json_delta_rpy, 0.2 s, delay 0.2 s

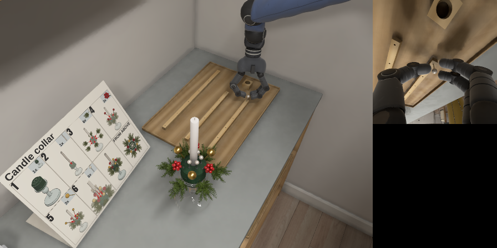R 725 -712 39, -14 21 -97, -87 -50 2, 15, tips 0 -19 159, 15 18 160, -15 18 160. Base. Camera 400 226 898, 38 -57 -73, -83 -56 0

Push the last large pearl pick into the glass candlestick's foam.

{"arm": {"position": {"x": -0.4, "y": -0.1, "z": -0.2}}}
